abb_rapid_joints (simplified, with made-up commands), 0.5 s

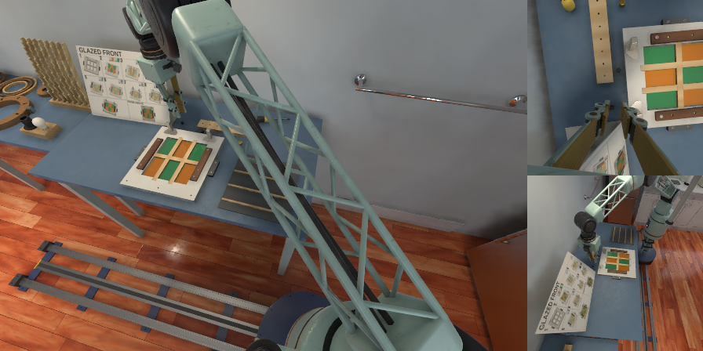R joints -49 63 51 0 67 152, 718 779 958, -2 -2 -100, -97 23 1, 26. Torso joints 163. Base. Camera 50 227 1581, 55 13 -82, 24 -97 0
MoveAbsJ [-48.6,63.1,50.9,-0.1,67.5,151.7], v10, fine, tool0;
g_MoveTo 26.4;
Set_torso [163.5];
Set_base [0.0,0.0,0.0];

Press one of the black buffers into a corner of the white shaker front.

MoveAbsJ [-48.7,65.9,48.3,0.3,65.8,153.7], v80, fine, tool0;
Set_base [0.1,0.1,0.0];
